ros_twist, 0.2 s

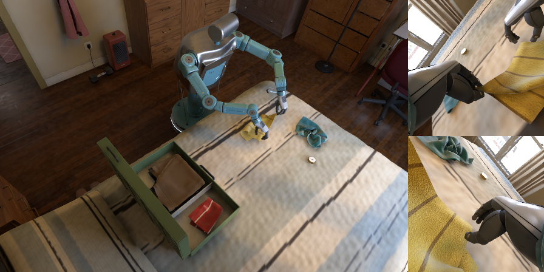R 734 -64 43, -1 0 -100, 97 23 -1, 35, tips 15 21 125, 21 72 125, 4 72 125. L 701 147 109, -7 2 -100, -98 21 7, 2, tips 15 -36 124, 21 -55 125, 4 -52 126. Base. Camera 1229 -1147 1409, -42 45 -79, 66 75 7

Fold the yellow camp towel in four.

right_twist: {linear: {x: 0.012, y: 0.014, z: -0.073}, angular: {x: -0.01, y: -0.03, z: -0.03}}
right_gripper: {position: 0.035}
right_thumb: {thumb_x: 0.000, thumb_y: 0.000, thumb_z: 0.000}
right_index: {index_x: 0.000, index_y: 0.000, index_z: 0.000}
right_middle: {middle_x: 0.000, middle_y: 0.000, middle_z: 0.000}
left_twist: {linear: {x: 0.015, y: -0.005, z: -0.009}, angular: {x: 0.00, y: 0.00, z: 0.00}}
left_gripper: {position: 0.000}
left_thumb: {thumb_x: 0.001, thumb_y: -0.016, thumb_z: 0.000}
left_index: {index_x: 0.000, index_y: 0.016, index_z: 0.001}
left_middle: {middle_x: 0.000, middle_y: 0.012, middle_z: 0.002}
cmd_vel: {linear: {x: 0.000, y: 0.000}, angular: {z: 0.00}}
